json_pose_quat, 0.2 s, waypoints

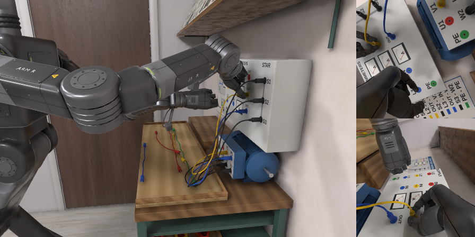R 694 -85 299, 67 20 -72, -1 97 26, 2, tips 17 35 124, 17 58 126, 7 45 63, -10 42 56, -22 42 51. L 643 89 229, 67 72 -19, -74 66 -11, 11, tips 15 -28 124, 16 -65 126, 6 -43 74, -10 -40 66, -21 -39 60. Base. Camera 415 -754 418, 11 96 -28, 99 -11 -1
{"right": {"position": [0.694, -0.085, 0.299], "rotation": [0.354, 0.044, 0.926, 0.123], "gripper": 0.002, "thumb": [0.017, 0.035, 0.124], "index": [0.017, 0.058, 0.126], "middle": [0.007, 0.045, 0.063], "ring": [-0.010, 0.042, 0.056], "little": [-0.022, 0.042, 0.051]}, "left": {"position": [0.643, 0.089, 0.229], "rotation": [0.597, -0.347, 0.688, 0.222], "gripper": 0.011, "thumb": [0.015, -0.028, 0.124], "index": [0.016, -0.065, 0.126], "middle": [0.006, -0.043, 0.074], "ring": [-0.010, -0.040, 0.066], "little": [-0.021, -0.039, 0.060]}, "base": [0.000, 0.000, 0.000]}

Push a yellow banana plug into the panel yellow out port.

{"right": {"position": [0.693, -0.085, 0.300], "rotation": [0.353, 0.044, 0.926, 0.124], "gripper": 0.003, "thumb": [0.017, 0.034, 0.124], "index": [0.016, 0.059, 0.126], "little": [-0.021, 0.041, 0.051]}, "left": {"position": [0.623, 0.112, 0.223], "rotation": [0.571, -0.382, 0.691, 0.225], "thumb": [0.015, -0.029, 0.124], "index": [0.015, -0.066, 0.126], "middle": [0.006, -0.044, 0.074]}}
